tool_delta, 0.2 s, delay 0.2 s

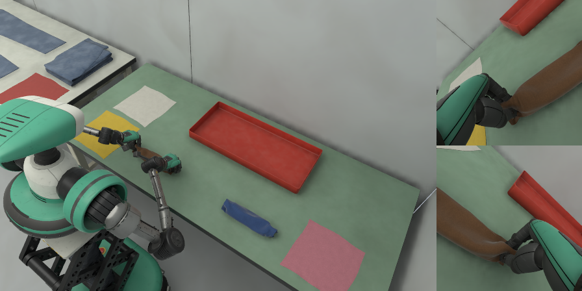R -191 1252 933, 6 99 9, 53 -11 84, 0, tips 19 39 124, 22 53 127, 8 49 125, -12 47 122, -28 49 109. L -369 1251 1056, 8 99 7, -64 11 -76, 0, tips 14 -40 124, 22 -53 126, 4 -49 125, -12 -47 122, -28 -49 110. Base. Camera 1274, 2 76 65, 100 -3 0

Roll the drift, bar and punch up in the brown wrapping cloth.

R500500502500500500559t496467500i498530500m496533501r499535501l499535501 L500500501500500500558t501533500i499470499m499469501r499466501l500465501 B500500500
